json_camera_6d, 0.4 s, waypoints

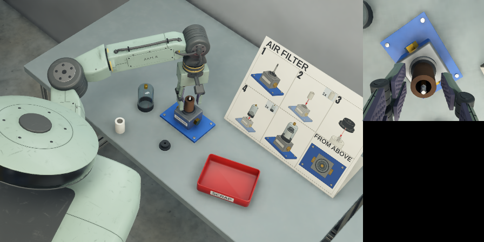R 25 -64 1843, -6 63 78, 97 -15 19, 46. Base. Camera 2341, 6 -63 -78
{"arm": {"position": [0.025, -0.064, 1.843], "rotation": [-0.233, -0.765, 0.601, 0.971, -0.145, 0.191], "gripper": 0.046}, "base": [0.000, 0.000, 0.000]}

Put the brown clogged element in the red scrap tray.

{"arm": {"position": [0.025, -0.064, 1.843], "rotation": [-0.233, -0.765, 0.601, 0.971, -0.146, 0.191], "gripper": 0.022}, "base": [0.000, 0.000, 0.000]}
